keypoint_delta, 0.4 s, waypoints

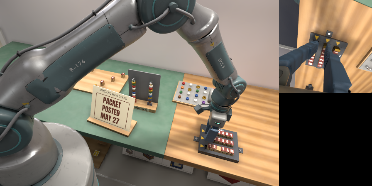R 286 623 493, -1 100 0, 30 0 95, 22. Base. Camera 686, 1 65 76, 100 -2 0

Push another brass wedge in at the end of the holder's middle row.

R499512500 B500499500
